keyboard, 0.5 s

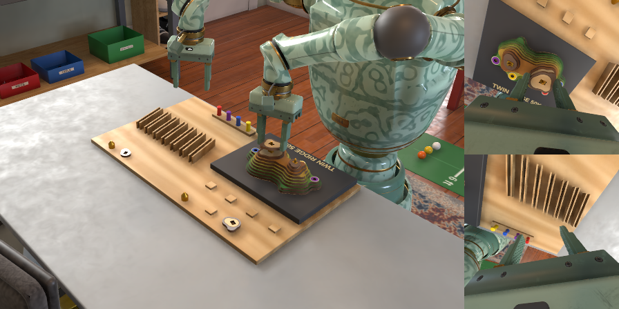R -88 613 1230, 0 100 0, -99 0 13, 71. L 112 649 1014, -1 100 -8, -86 3 50, 47. Base. Camera 755, 2 56 83, 100 -3 0

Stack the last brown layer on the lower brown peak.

L> f9 s1 i4 x10
